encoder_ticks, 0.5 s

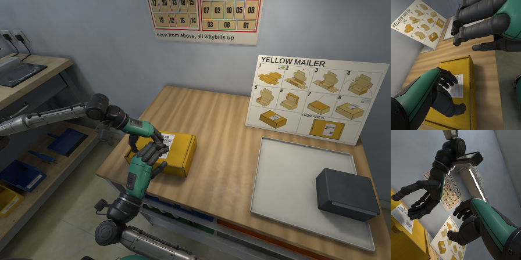R joints 51 38 -83 136 122 94 -121, 461 -66 953, 87 -28 -40, 47 24 85, 40, tips 15 19 125, 21 74 125, 4 74 125, -12 75 122, -28 77 109. L joints 93 41 -82 103 86 -63 7, 506 33 884, -14 4 -99, -56 82 11, 56, tips 15 -12 124, 21 -82 125, 4 -83 126, -12 -83 122, -28 -85 109. Torso joints 190. Base. Camera 222 -307 1392, 61 30 -73, 34 -93 -9
2624,2481,1107,3595,3442,3117,676,40,15,19,125,21,74,125,4,74,125,-12,75,122,-28,77,109,3101,2517,1111,3219,3023,1336,2126,56,15,-12,124,21,-82,125,4,-83,126,-12,-83,122,-28,-85,109,190,0,0,2048

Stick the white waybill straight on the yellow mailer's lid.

2624,2480,1106,3594,3441,3117,676,40,15,19,125,21,74,125,4,74,125,-12,75,122,-27,77,109,3138,2593,1160,3228,3108,1271,2059,56,15,-12,124,21,-83,125,4,-82,126,-12,-82,122,-28,-84,109,190,0,0,2048
